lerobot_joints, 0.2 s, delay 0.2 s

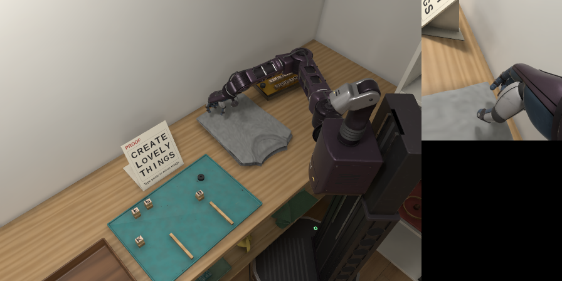R joints 86 86 -91 117 59 -61 52, 455 -369 102, -1 0 -100, 98 -22 -1, 26, tips 12 13 105, 12 67 105, 5 36 62, -8 33 55, -18 33 50. Torso joints 594. Base. Camera 450 758 1246, 1 -65 -76, -100 -3 1
{"j1.pos": 86.3, "j2.pos": 85.5, "j3.pos": -90.9, "j4.pos": 116.8, "j5.pos": 59.1, "j6.pos": -61.2, "j7.pos": 52.5, "grip.pos": 33, "thumb_x.pos": 12.5, "thumb_y.pos": 12.6, "thumb_z.pos": 104.8, "index_x.pos": 12.4, "index_y.pos": 66.5, "index_z.pos": 105.2, "middle_x.pos": 5.4, "middle_y.pos": 36.4, "middle_z.pos": 62.1, "ring_x.pos": -8.5, "ring_y.pos": 33.3, "ring_z.pos": 55.1, "little_x.pos": -18.0, "little_y.pos": 32.5, "little_z.pos": 50.1, "t1.pos": 594.0, "forward.pos": 0.0, "left.pos": 0.0, "turn_left.pos": 0.0}

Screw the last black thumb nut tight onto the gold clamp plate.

{"j1.pos": 86.0, "j2.pos": 66.9, "j3.pos": -94.2, "j4.pos": 117.7, "j5.pos": 51.3, "j6.pos": -66.1, "j7.pos": 65.8, "grip.pos": 33, "thumb_x.pos": 12.6, "thumb_y.pos": 12.3, "thumb_z.pos": 104.8, "index_x.pos": 12.3, "index_y.pos": 66.0, "index_z.pos": 105.0, "middle_x.pos": 5.4, "middle_y.pos": 36.4, "middle_z.pos": 62.2, "ring_x.pos": -8.5, "ring_y.pos": 33.1, "ring_z.pos": 54.6, "little_x.pos": -17.7, "little_y.pos": 32.5, "little_z.pos": 50.2, "t1.pos": 592.2, "forward.pos": 0.0, "left.pos": -0.1, "turn_left.pos": 0.0}
